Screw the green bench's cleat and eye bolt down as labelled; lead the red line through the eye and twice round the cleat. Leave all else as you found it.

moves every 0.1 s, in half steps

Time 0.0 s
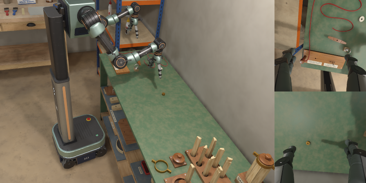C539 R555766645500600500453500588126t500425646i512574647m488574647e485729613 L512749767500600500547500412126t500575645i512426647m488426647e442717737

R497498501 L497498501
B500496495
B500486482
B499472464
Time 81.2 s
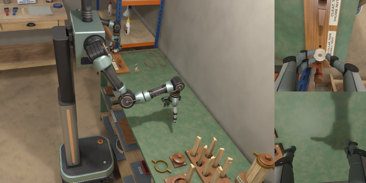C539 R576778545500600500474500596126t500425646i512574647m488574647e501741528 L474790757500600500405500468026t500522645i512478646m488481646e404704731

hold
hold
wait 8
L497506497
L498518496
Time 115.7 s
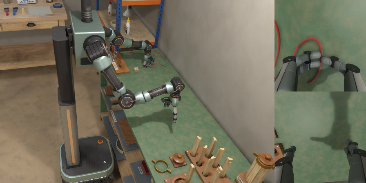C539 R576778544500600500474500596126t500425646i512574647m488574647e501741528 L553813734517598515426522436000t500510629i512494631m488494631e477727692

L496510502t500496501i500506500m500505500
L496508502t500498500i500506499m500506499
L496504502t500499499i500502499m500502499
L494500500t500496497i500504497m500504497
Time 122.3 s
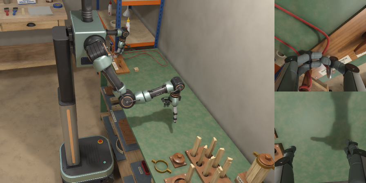C539 R576778545500600500474500596126t500425646i512574647m488574647e501741528 L484802759487599506459500409000t500509629i512496631m488495631e422731717

Lt500516501i500481500m500481500
L499494499t500519501i500482500m500482500
L499494499t500514500i500483500m500484500
L499494499
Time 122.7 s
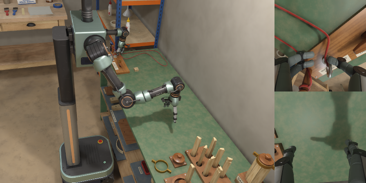C539 R576778545500600500474500596126t500425646i512574647m488574647e501741528 L484801758487599506459500409033t500527630i512477631m488477631e422731717

hold
L499494499
L500486497
L500476497
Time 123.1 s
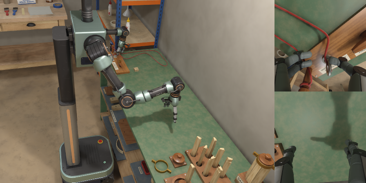C539 R576778545500600500474500596126t500425646i512574647m488574647e501741528 L484799758487599506459500409038t500528630i512473631m488473631e422731717

L497460497
L493450499
L474458498503488500500
L456476497504474498500
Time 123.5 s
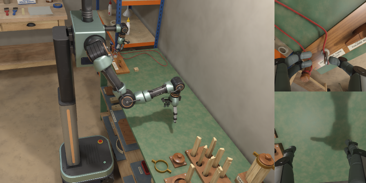C539 R576778545500600500473500596126t500425646i512574647m488574647e501741528 L481791758487599506464501407038t500528630i512473631m488473631e417726721

L445490495506466497500
L442500492506466497500
L447504492504468498500
L456502494504474498500
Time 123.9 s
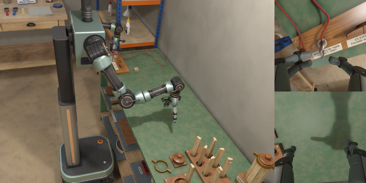C539 R576778545500600500474500596126t500425646i512574647m488574647e501741528 L470792757487599507487505401038t500528630i512473631m488473631e406714727

L467500497503480500500
L476500496503486500500
hold
L494498497500498500500
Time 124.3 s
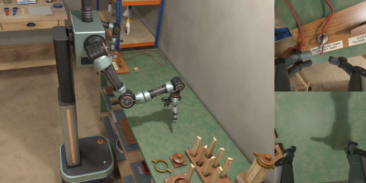C539 R576778545500600500474500596126t500425646i512574647m488574647e501741528 L466792757487599508496507400038t500528630i512473631m488473631e402707730

hold
hold
L493504499503502491500t500494500i500505500m500505500
L489512497504502484500
L487516496504504482500i500505500m500505500
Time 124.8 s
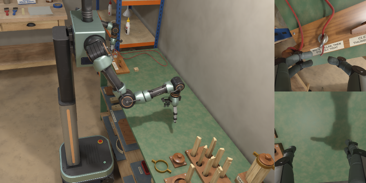C539 R576778545500600500473500596126t500425646i512574647m488574647e501741528 L465794757492599509495509400032t500525630i512476631m488476631e401701732

L487516496502504480500t500500499i500501499m500501499
L489518497504504479500t500499499i500502499m500502499
L496516493502504483500t500503500i500501500m500501500e557410527
L501510490t500500499i500503500m500502500e537458513
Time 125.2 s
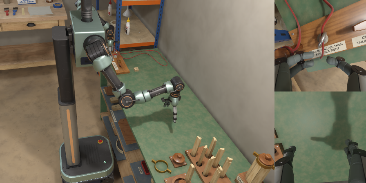C539 R576778545500600500474500596126t500425646i512574647m488574647e501741528 L464798757505599511494512401028t500523629i512478630m488479630e408681738

Lt500500501i500501500m500500501e511490503
L499496499499500499500t500497499i500502499m500502499
Lt500498500i500499500m500500501
Lt500499500
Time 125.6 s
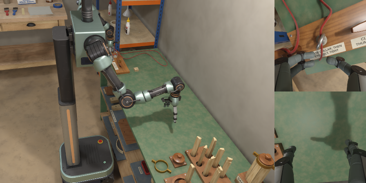C539 R576778545500600500474500596126t500425646i512574647m488574647e501741528 L464798756506599510493511401026t500522629i512480630m488480630e409680738

L497496497t500500501i500499501m500499501
L497498497499496499500e489510497
L499504499496488493500e473526491
L497508500493482490500
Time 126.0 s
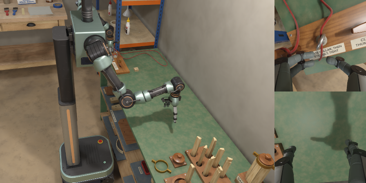C539 R576778545500600500474500596126t500425646i512574647m488574647e501741528 L465799756508599509497510400027t500522630i512478631m488479631e407683737

L496512499491480489500
L497514497493480490500
L500516497494480492500
L500516497494482492500
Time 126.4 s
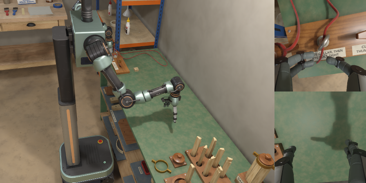C539 R576778545500600500474500596126t500425646i512574647m488574647e501741528 L465802756514599505512504401027t500522630i512479631m488479631e400692734

L499516499496484493500
L500514497498486496500
L500512497500488497500
L499508499499492499500
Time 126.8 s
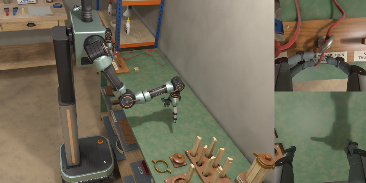C539 R576778545500600500474500596126t500425646i512574647m488574647e501741528 L465806756516599505523501403027t500522630i512479631m488479631e397699731

L499502499
hold
hold
Lt500495500i500505500m500506500
hold
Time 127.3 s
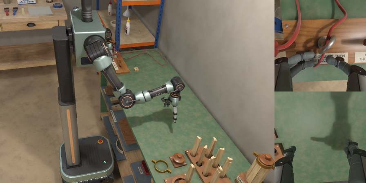C539 R576778545500600500474500596126t500425646i512574647m488574647e501741528 L465807756517599504524500403025t500522630i512479631m488480631e396701730

Lt500495500i500505500
Lt500497500i500505500m500506500
Lt500497500i500505500m500506500
Li500505500
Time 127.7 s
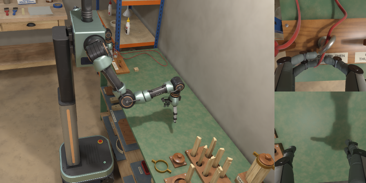C539 R576778545500600500474500596126t500425646i512574647m488574647e501741528 L465807756517599504524500403013t500516630i512485631m488487631e396701730

Lt500497500i500505500m500506500
Lt500496500i500505500m500506500
Lt500496500i500505500m500506500
Lt500495499i500505499m500506499
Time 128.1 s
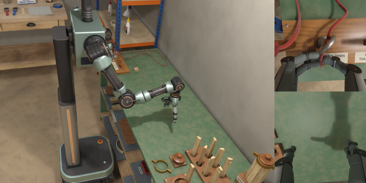C539 R576778545500600500474500596126t500425646i512574647m488574647e501741528 L465807756517599504524500403004t500513630i512491631m488493632e396701730

Lt500495500i500505500m500506499
Li500505500m500506499
Lt500500499i500506500m500502499
Li500507499
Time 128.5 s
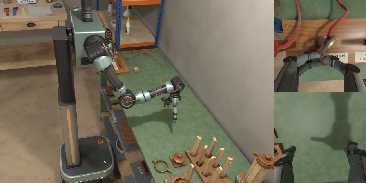C539 R576778545500600500474500596126t500425646i512574647m488574647e501741528 L465807756517599504524500403000t500512631i512494632m488495633e396701730

Lt500495496i500503497m500505496
Lt500491496i500504496m500507496
Lt500488494i500505495m500509495
hold
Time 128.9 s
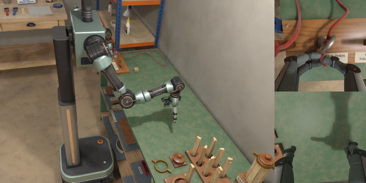C539 R576778545500600500474500596126t500425646i512574647m488574647e501741528 L465807756517599504524500403000t500511630i512495631m488496631e396701730

L498494496
L495490490499496504500t500491495
L495484482497492509500
L495476476496488513500
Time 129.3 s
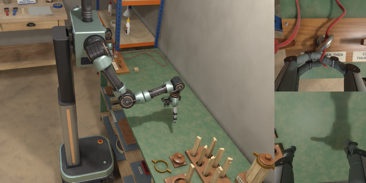C539 R576778545500600500474500596126t500425646i512574647m488574647e501741528 L465805754514599504527500404000t500510630i512495631m488496631e397699731

L499470469495480517500
L507466457493464519500
L521468448493444516500
L541472442495418509500
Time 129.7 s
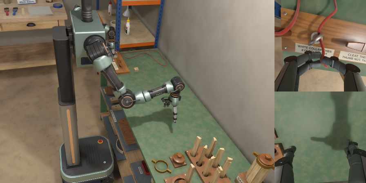C539 R576778545500600500474500596126t500425646i512574647m488574647e501741528 L466799747501600501550500413000t500510630i512495631m488496631e399700731

L561480444499406501500
L581488455500416500500
L597496465500434500500
L609504463500448500500
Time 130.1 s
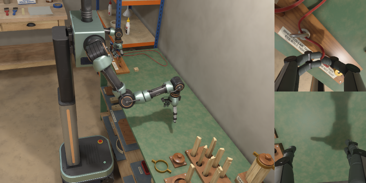C539 R576778545500600500474500596126t500425646i512574647m488574647e501741528 L482797737500600500590500456000t500510630i512495631m488496631e406725720

L609512452500460500500
L600522429
L579526410501498499500
L558526392501514499500
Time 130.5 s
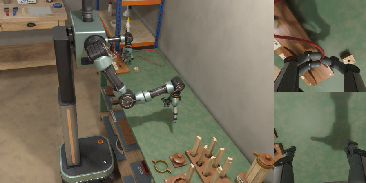C539 R576778545500600500473500596126t500425646i512574647m488574647e501741528 L503801724500600499596500472000t500510630i512495631m488496631e427744701

L535524384501528499500
L504516382501550499500
L474512382500572500500
L449506402500590500500
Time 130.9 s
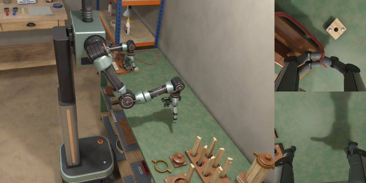C539 R576778544500600500474500596126t500425646i512574647m488574647e500741528 L506805700500600500581500442000t500510630i512495631m488496631e428753680

L431504430500600500500
L421502458500606500500
L420502480500610500500
L421500502500614503500
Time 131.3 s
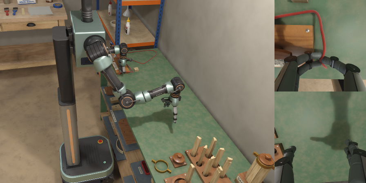C539 R576778544500600500474500596126t500425646i512574647m488574647e501741528 L491806689501600501519501402000t500510630i512495631m488496631e413754672

L423500523500614506500
L425498550502612507500
L427498574503612508500
L433498591507604510500
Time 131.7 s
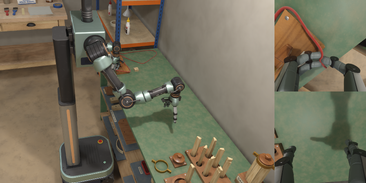C539 R576778544500600500474500596126t500425646i512574647m488574647e501741528 L475806699497600504442501418000t500510630i512495631m488496631e398745688

L439496599509592511500
L448492605516568512500
L455488609522548512500
L461486606523532511500
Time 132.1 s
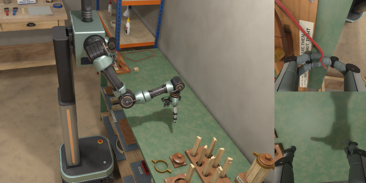C539 R576778545500600500474500596126t500425646i512574647m488574647e501741528 L464805721493598517409501459000t500510630i512495631m488496631e391728710

L473486596519520509500
L493488584516510507500
L513490570513504504500
L537492551
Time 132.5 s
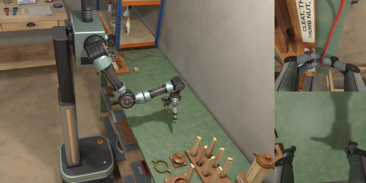C539 R576778545500600500474500596126t500425646i512574647m488574647e501741528 L462803739490595528405500468000t500510630i512495631m488496631e393720718

L556494531
L567496522
L567498519
L567498519
